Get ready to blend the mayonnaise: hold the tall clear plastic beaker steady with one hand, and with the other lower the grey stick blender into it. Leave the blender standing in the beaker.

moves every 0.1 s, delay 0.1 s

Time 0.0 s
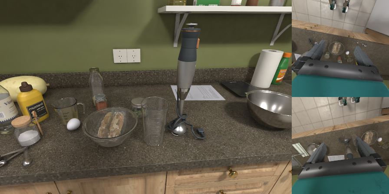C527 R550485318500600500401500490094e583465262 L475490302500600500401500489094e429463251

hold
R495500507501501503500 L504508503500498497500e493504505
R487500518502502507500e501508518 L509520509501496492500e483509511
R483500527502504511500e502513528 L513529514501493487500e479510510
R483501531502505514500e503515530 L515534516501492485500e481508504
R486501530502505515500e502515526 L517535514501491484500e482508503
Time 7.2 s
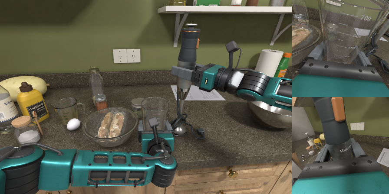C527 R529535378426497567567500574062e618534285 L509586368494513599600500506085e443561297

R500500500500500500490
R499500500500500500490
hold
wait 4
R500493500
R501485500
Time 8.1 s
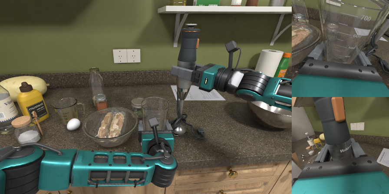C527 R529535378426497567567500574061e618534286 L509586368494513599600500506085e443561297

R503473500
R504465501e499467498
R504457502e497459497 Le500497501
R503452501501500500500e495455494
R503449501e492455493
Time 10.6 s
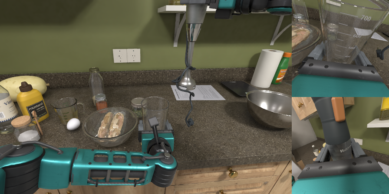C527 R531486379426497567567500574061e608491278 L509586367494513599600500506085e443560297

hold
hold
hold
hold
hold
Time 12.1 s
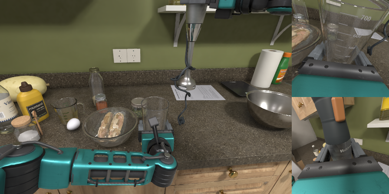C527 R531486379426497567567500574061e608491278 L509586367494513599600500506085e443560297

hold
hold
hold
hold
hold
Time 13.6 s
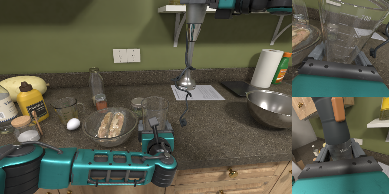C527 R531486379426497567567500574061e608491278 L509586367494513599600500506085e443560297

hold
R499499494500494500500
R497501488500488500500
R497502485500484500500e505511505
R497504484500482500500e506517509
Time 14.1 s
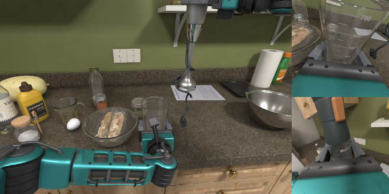C527 R530487376418497557557500582061e609493279 L509586368494513599600500506085e443560297

R498504484500482501500e504517510
R497503483500482501500e502516511
R496503482500482500500
R495503482500482500500
R491502482500481500500
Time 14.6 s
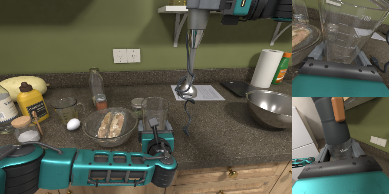C527 R529490366404497526526500597061e609500285 L509587367494513599600500506085e443560297

R488502482500481500500
R487502482500482500500
R487502482500482501500
R482501483500483501500
R475501486500485500500e476498517
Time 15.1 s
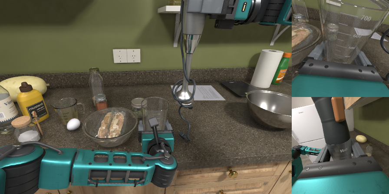C527 R523492357400497491491500600061e601503293 L509587368494513599600500506085e443560297

R468500495500489500500e471497518
R466500504500494500500e471500517
R472499508e476501514
R480498508e482501509
R487497507e486500507
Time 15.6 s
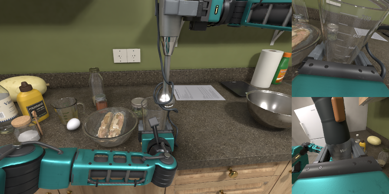C527 R507493356403497477477500597061e587502301 L509586367494513599600500506085e443560297

R490498506
R491498505
R492499505
R495499503
hold
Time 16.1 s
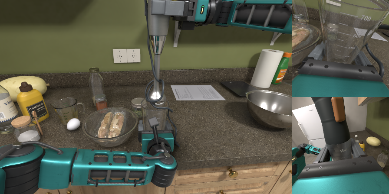C527 R502493360403497478477500597061e582503304 L509586367494513599600500506085e443560297

hold
hold
hold
R499498499
hold
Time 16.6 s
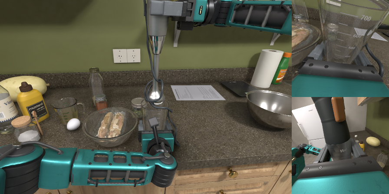C527 R502493360403497478478500597061e582503304 L509586367494513599600500506085e443560297

hold
hold
hold
hold
hold
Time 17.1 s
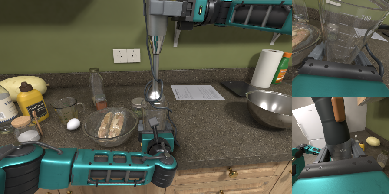C527 R502493360403497478478500597061e582503304 L509586367494513599600500506085e443560297

R500504500
R500510500
R500514500
R500515500
R501521500
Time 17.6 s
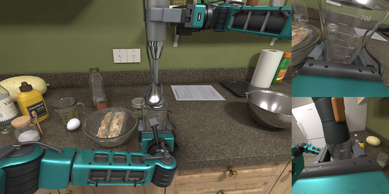C527 R502498360403497478478500597061e584506304 L509586367494513599600500506085e443560297

R500528500e505510502
R500531499e504510503
R500529499e504511502
R500518499e503508501
Re500502501
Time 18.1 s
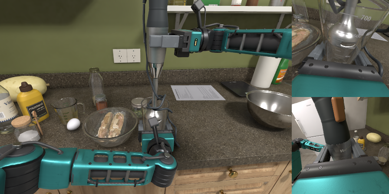C527 R502514360403497478478500597061e586511305 L509586367494513599600500506085e443560297

hold
hold
R500512500
R500526500
R500533500
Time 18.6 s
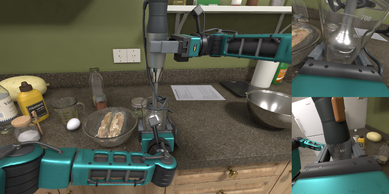C527 R502518360403497478478500597061e587514306 L509586368494513599600500506085e443560297

R500530499
R500525499e500510503
R501519500e499507502
R500512500e498504502
R500508500
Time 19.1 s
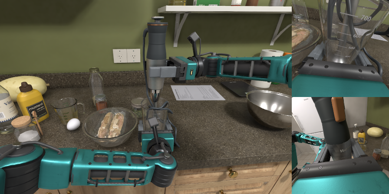C527 R502532360403497478478501597061e587520307 L509586368494513599600500506085e443560297

R500504500
hold
hold
R500499500500500500500
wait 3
R500500500500500500533
hold
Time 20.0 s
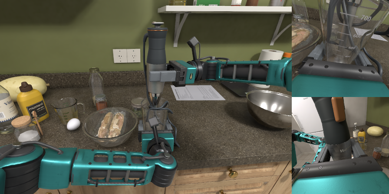C527 R502534360403496478478501597061e587520307 L509586368494513599600500506085e443560297

hold
hold
hold
hold
hold
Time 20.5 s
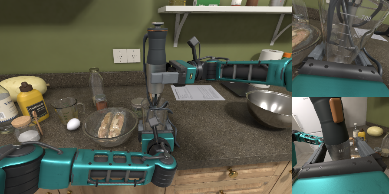C527 R502534360403496478478501597094e587520307 L509586368494513599600500506085e443560297

hold
R503500500 L500500500500500500510
R510501502501500500500
R519501505
R529501507
R537500508 L500499497
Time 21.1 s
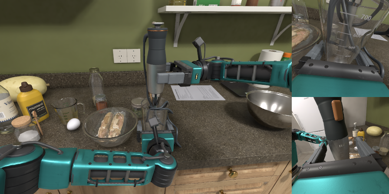C527 R510534362403497478478500597094e589522307 L509586368494513599600500506094e443560297

R543500509e506504498 L500498491
R545500510e503505499 L501497483
R540500509e500507500 L501495475
R530500506 L502494468
R515500503 L502493461
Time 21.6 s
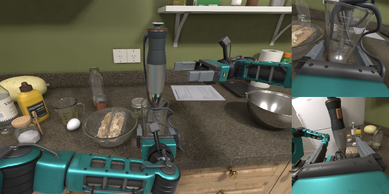C527 R532534367403497478478500598094e591525306 L509584357494513599600500506094e441561296

L502493459
L502493463
L502495472
L501497486
hold
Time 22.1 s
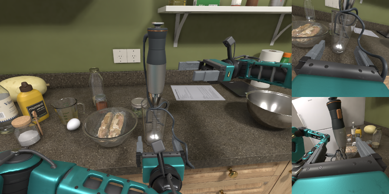C527 R532535367403497478478500597094e590525307 L510582340494513599600501506094e441563296

hold
hold
hold
hold
hold
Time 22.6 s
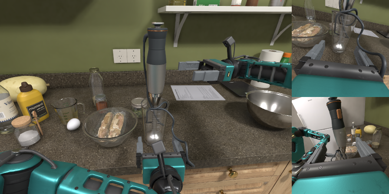C527 R532535367403497478478500597094e590525307 L510581340494513599600500506094e441563296

R501500501
hold
hold
hold
hold
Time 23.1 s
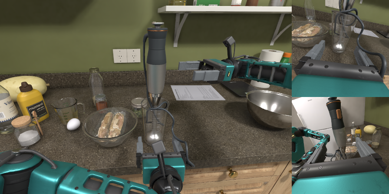C527 R533534367403497478478500597094e590526307 L510581340494513599600500506094e441563296

L494499499500501506500
L488498498500502512500
L484496498499502516500
L483496498499502518500
L482496498499503518500
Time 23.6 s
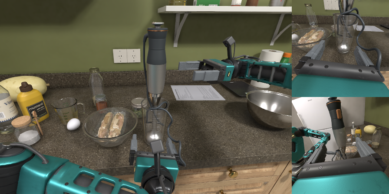C527 R533535367403497478478500597094e590526307 L504580339494513599597523503094e436558297

L482496498499502518500
L482496499499502519500
R500500500 L483496499499502518500e488480503
L483497498499502516500
L486497498500502514500
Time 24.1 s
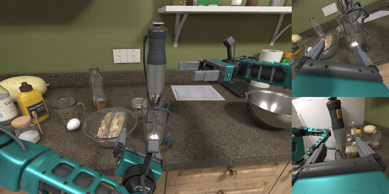C527 R533535367403497478478500597094e590526307 L494578338494513599584554498094e429548298

L492498500500501508500
hold
hold
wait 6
L500500500500500501500
hold
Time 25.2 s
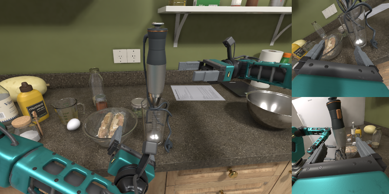C527 R533535367403497478478500597094e590526307 L492578338494513599580560497094e428546298

hold
hold
hold
hold
hold
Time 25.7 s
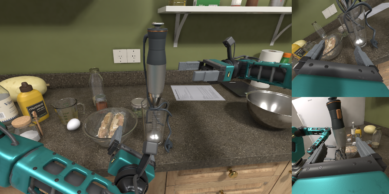C527 R533535367403497478478500597094e590526307 L492578338494513599580560497094e428546299

done
